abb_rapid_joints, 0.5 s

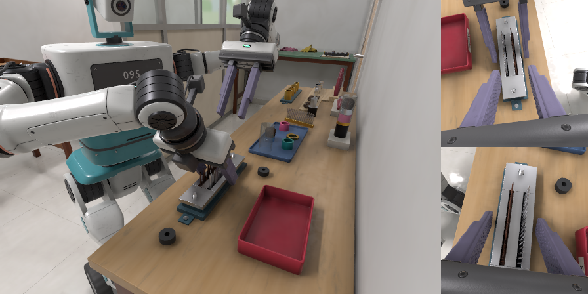R joints 89 26 -78 77 -61 81 -58, 488 4 31, -20 58 -79, 95 33 0, 66. L joints 106 52 -77 109 -66 73 -9, 448 87 145, 20 -58 -79, -95 -33 0, 42. Torso joints 204. Base. Camera 813 -307 326, -63 63 -45, 70 72 2
T_ROB_R: MoveAbsJ [89.2,26.2,-78.2,77.0,-61.1,80.5,-58.1], vmax, fine, tool0;
T_ROB_R: g_MoveTo 65.9;
T_ROB_L: MoveAbsJ [105.6,52.1,-76.7,109.4,-65.6,72.9,-9.1], vmax, fine, tool0;
T_ROB_L: g_MoveTo 41.6;
Set_torso [204.3];
Set_base [0.0,0.0,0.0];

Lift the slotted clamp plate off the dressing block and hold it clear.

T_ROB_R: g_MoveTo 11.5;
T_ROB_L: g_MoveTo 12.6;
